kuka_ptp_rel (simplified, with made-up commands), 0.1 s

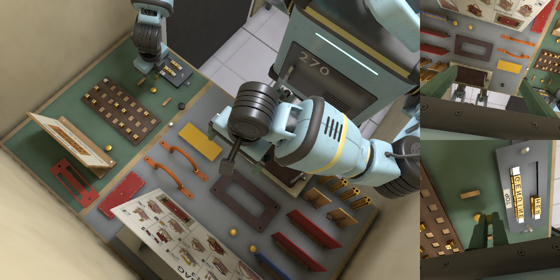R joints 64 90 -82 116 78 -67 120, 286 -472 66, -4 0 -100, -100 2 4, 10. L joints 117 -2 -81 65 -78 104 -110, 459 -61 398, 0 0 -100, 0 -100 0, 110. Torso joints 506. Base. Camera 729 6 1115, -33 -16 -93, -62 78 9

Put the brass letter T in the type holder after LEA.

R: PTP_REL {A1 -1.32, A2 2.99, A3 -0.87, A4 2.06, A5 -0.34, A6 1.69, A7 -0.52}
R: GRIP(0.0)
